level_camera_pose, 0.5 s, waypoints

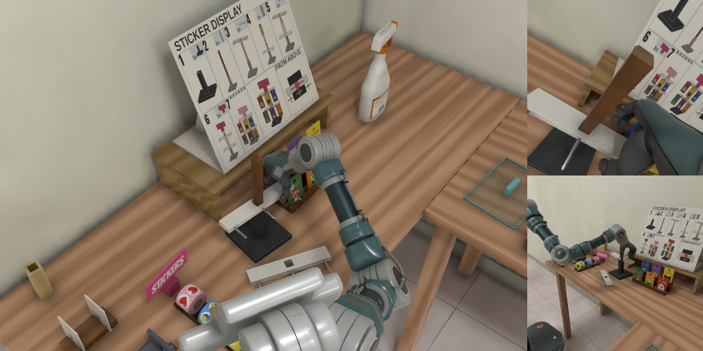R 17 1065 982, -10 99 -5, -65 -2 76, 58, tips 15 11 124, 24 83 126, 6 83 125, -10 40 66, -22 39 59. Base. Camera 1209, 0 72 70, 100 1 0
R504766496490599495435498576058t500500500i500500500m500500500r500500500l500500500 B500500500

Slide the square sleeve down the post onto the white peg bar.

R509754501490599494433498574058l501501499
